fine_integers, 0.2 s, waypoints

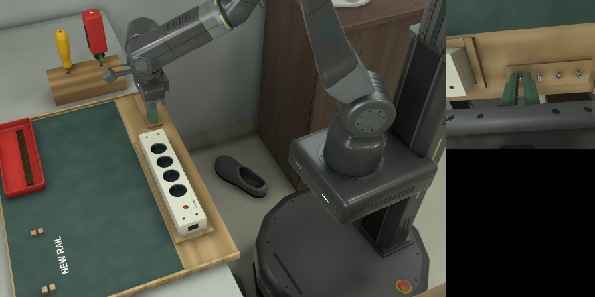R 499 -256 34, 0 0 -100, -8 -100 0, 8. Camera 789 701 910, -32 -63 -71, -89 45 0
49922,-25568,3356,-31362,1185,-29,805

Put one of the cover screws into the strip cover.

50031,-25418,4655,-31339,1206,44,5
